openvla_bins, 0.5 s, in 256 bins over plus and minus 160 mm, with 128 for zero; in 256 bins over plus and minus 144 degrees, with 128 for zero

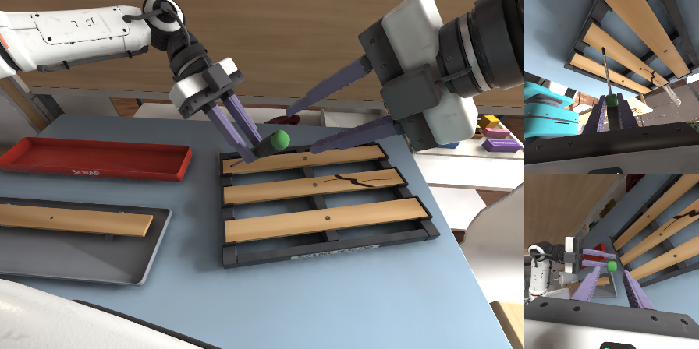R 67 -68 326, -57 16 80, 57 78 25, 55. L -15 -45 440, 57 78 26, 59 -61 53, 26. Base. Head 16 48. Camera 497, 0 -66 -75

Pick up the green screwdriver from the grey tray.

93 138 177 128 128 128 110 128 128 128 128 128 128 0 128 128 128 128 128
